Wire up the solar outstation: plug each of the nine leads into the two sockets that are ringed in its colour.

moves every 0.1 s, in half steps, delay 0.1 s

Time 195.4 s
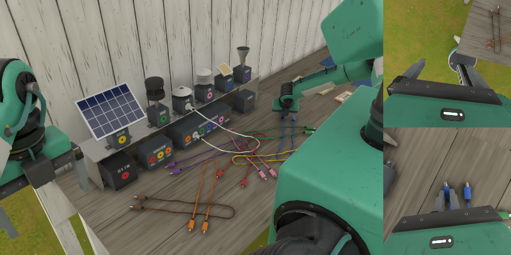C535 R602696555510587549598500480013e656598476 L439594330500600499569501572110e440579246

R470394481500482500500
R448392468500476500500
R425400455502470500500
R403426444502466500500
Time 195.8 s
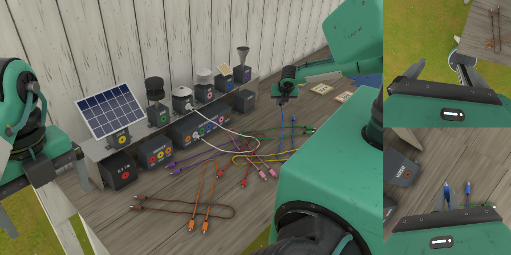C535 R592675549502586551600500496013e663595472 L439594329500600499569501572110e440579245

R388452434502464500500e476486512
R380474427500462502500e462486520
R378486426500462502500e453484524
R380496425500462502500
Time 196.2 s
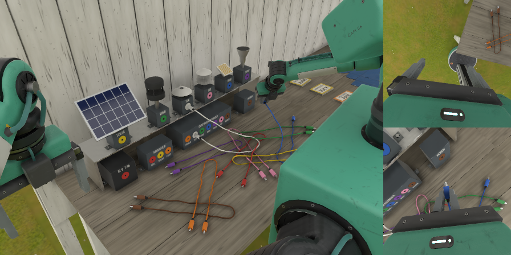C535 R567668535488586550597500523013e657592475 L439594329500600499569501572110e440579246

R377502424500460500500
R377514424500460500500
R384526426500464502500e419500529
R396548434500466502500e414508526
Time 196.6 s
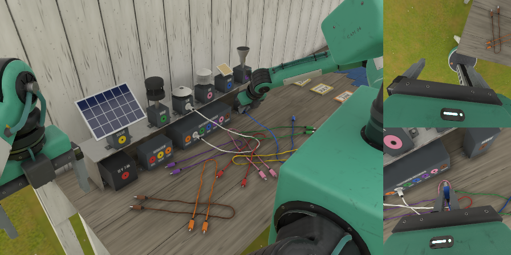C535 R541671519475585545587500549013e642592481 L439594329500600499569501572110e440578245

R411566442500470502500e419520523
R434578461500476502500e430528516
R453576477500482502500
R468566496500488502500
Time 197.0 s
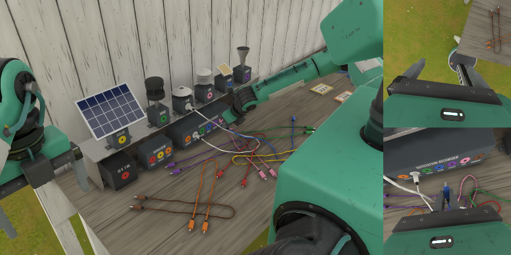C535 R525686511466585540576500564013e627597485 L439594329500600499569501572110e440579246

R473544507500492502500
R480522511
R488506509
R494498508
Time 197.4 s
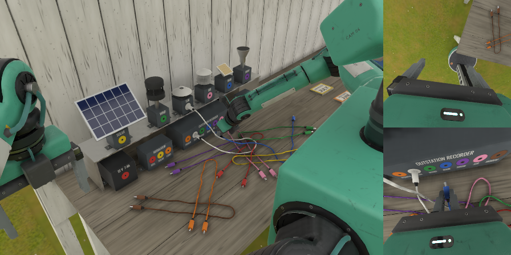C535 R521693512464585539574500567013e621600486 L439594329500600499569501572110e440579246

R497496505
hold
hold
R502498500
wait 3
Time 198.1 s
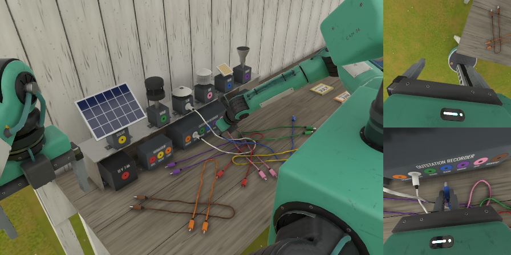C535 R520692513464585539574500567013e621600486 L439594329500600499569501572110e440579245

hold
R504500499
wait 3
R496492517
R490488534502498501500
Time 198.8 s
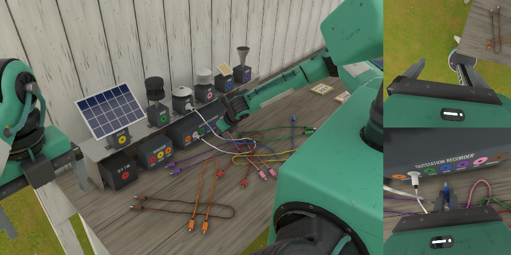C535 R520693513464585539574500567013e620600486 L439594329500600499569501572110e440579246

R483490531e476496502
R483496523e476496502
R487498516e480498501
R490500511e482502501
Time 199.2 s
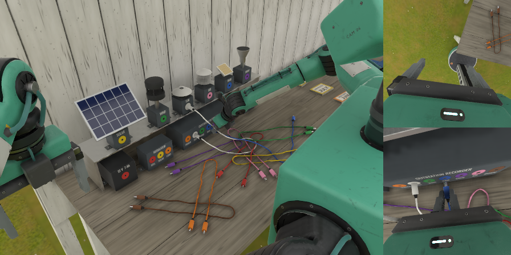C535 R517691520463584540573500568013e617599486 L439594329500600499569501572110e440579246

R487498514505500503500
R487502516505500505500
R488500518497502497500
R488498518489502490500
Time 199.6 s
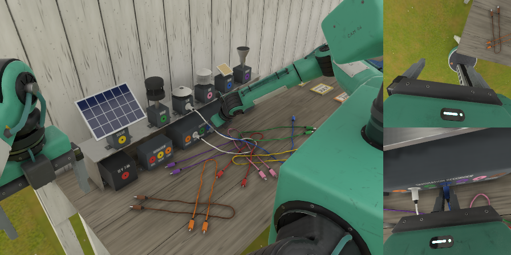C535 R515692522462583541573500568013e614599486 L439594329500600499569501572110e440578245

R486500518500502500500
R486502518514500513500e502510500
R491500513508500508500e496502499
R493500512498500500500e485494500 Le499502502
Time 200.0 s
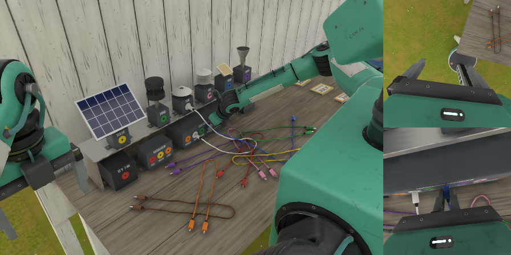C535 R514691523463584541574500567013e613599486 L439594329500600499569501572110e440578245

R500500506502500501500e498500500
R506500499508500506500e516506500
R505500497508500506500
R505500497
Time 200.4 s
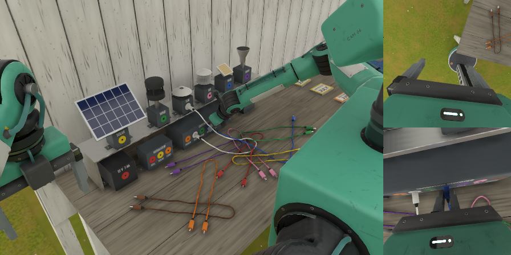C535 R514691523463583541574500567013e614598486 L438594329500600499569501572110e440579246

hold
R503500497500500502500
hold
hold
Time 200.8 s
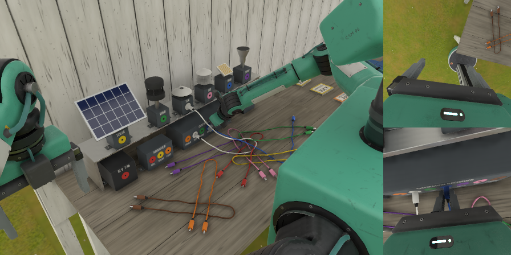C535 R514691523462583542574500568013e614599486 L438594329500600499569501572110e440579246

R505500497500500502511
hold
hold
hold
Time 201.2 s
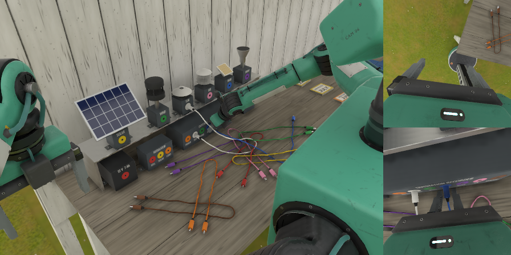C535 R514692523462582542574500568024e615599486 L439594329500600499569501572110e440579246

R503494497
R515476488
R530452480500504500500
R547430484500512498500
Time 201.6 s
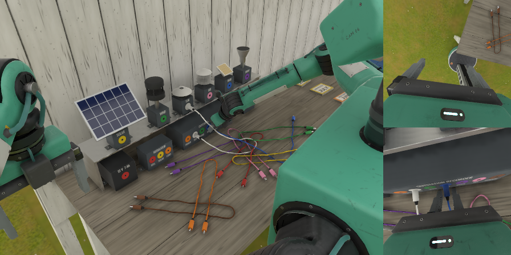C535 R517687521462582542574500567024e619597486 L438594329500600499569501572110e440579246

R560418493500518498500e556462494 Le499498502
R577422511500524498500e569462489
R598432529498530499500e579476484
R616452541498536499500e583490479
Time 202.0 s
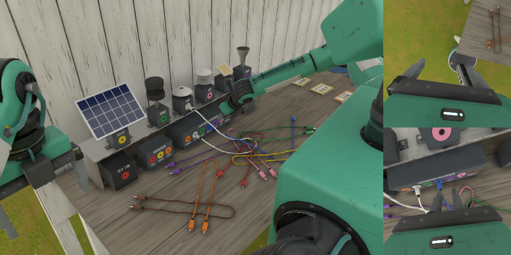C535 R530673521469583547583500556024e635590483 L439594329500600499569501572110e440578245

R624470543498538499500e580498475
R629486544498540499500e574508475
R629488544498542499500e571504472
R633496543498542499500
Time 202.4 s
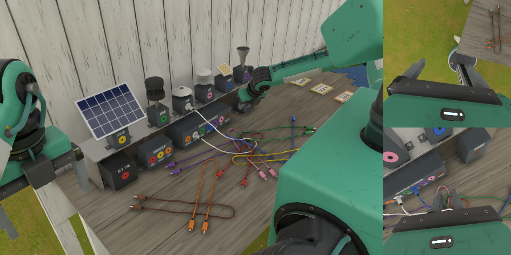C535 R556667531483584551595500531024e652590477 L439594329500600499569501572110e440578246

R628500540498542499500
R628502542498542499500
R630508541498540499500
R628516540498538499500
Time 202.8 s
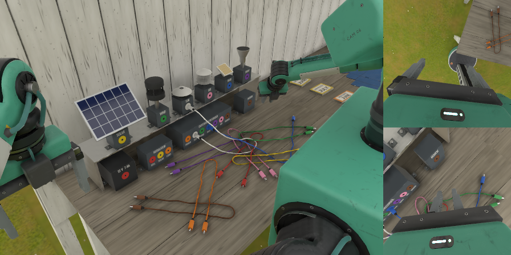C535 R583668540499585552600500501024e665594471 L439594329500600499569501572110e440579246

R621526537498536500500e532506479
R603542532498532500500e514504490
R585560524498528499500e500502500
R556566519500522500500
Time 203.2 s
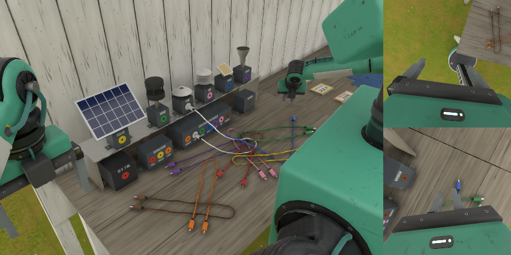C535 R607675547512586549597500476024e670595467 L439594329500600499569501572110e440579246

R537564515500516500500
R521552509500508500500
R512538505500504500500
R505518503
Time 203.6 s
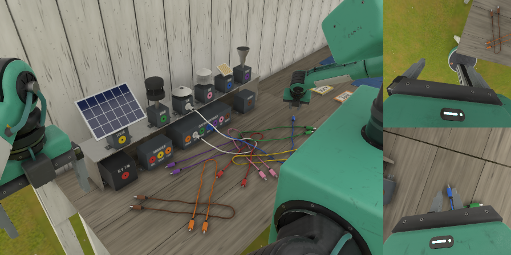C535 R615688551517587547594500466024e666596470 L439594329500600499569501572110e440579246

hold
hold
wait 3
R499498496
hold
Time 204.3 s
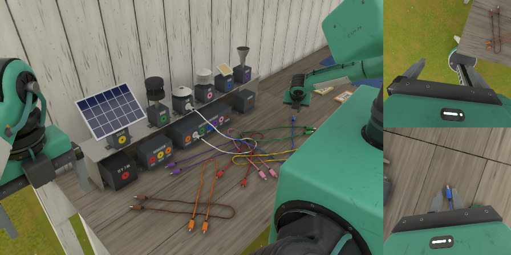C535 R615690551517587547594500466024e665596470 L439594329500600499569501572110e440579246

R500496498
hold
hold
R501522498500498500500
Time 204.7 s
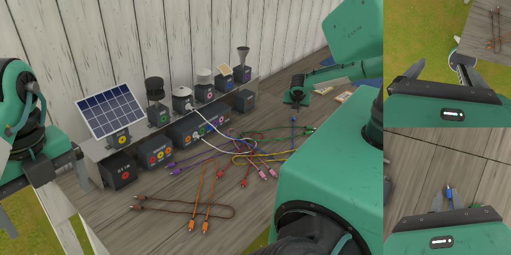C535 R615690551517587547594500466024e665596470 L439594329500600499569501572110e440579246

R503544495500496500500
R503552495
R501544498
R501530498
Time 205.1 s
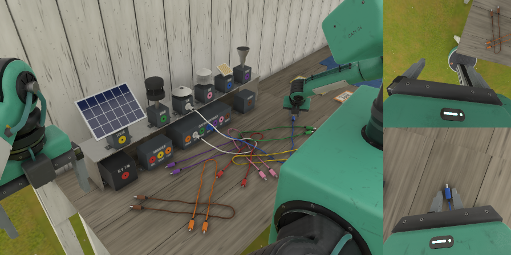C535 R615698551516587547595500467024e662598473 L439594329500600499569501572110e440579246

R501518496
R501508498
R501502498
hold
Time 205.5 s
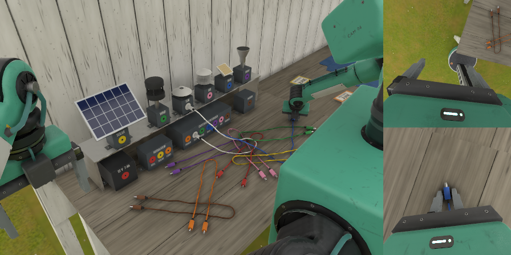C535 R615702551516587547595500467024e660599473 L439594329500600499569501572110e440579246

R501502498500500500476
hold
hold
hold
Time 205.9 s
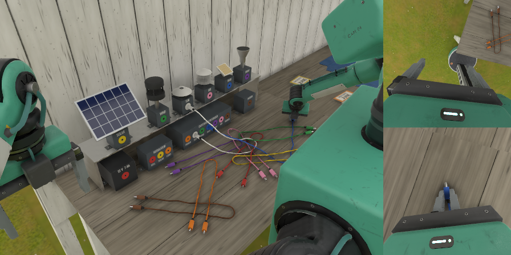C535 R614702551516586548595500468013e660599473 L439594329500600499569501572110e440579246

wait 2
R500474498
R493446498500496498500
R474424496500484500500
R453418495502472500500
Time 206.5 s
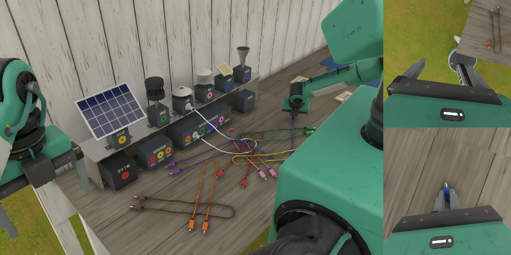C535 R613695551515586548595500470013e665597471 L439594329500600499569501572110e440579246

R424422493502460500500
R401430492502450500500
R384442490502444501500 L500500498
R378448490504440501500
